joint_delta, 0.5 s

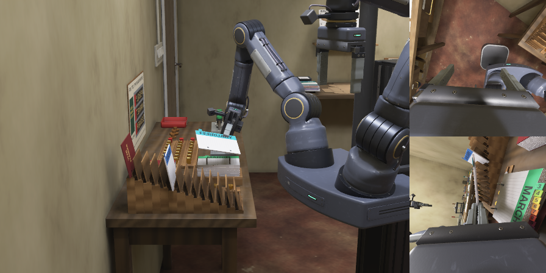R joints 55 27 -25 115 50 93 -98, 270 -358 159, 55 80 -25, 14 -39 -91, 3. L joints 19 -11 18 84 -17 105 -6, 303 326 444, 0 0 -100, 0 -100 0, 110. Torso joints 568. Base. Camera 981 1258 619, -35 -90 -25, -93 37 -1

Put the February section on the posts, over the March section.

R580594472480548545560497 B500500500
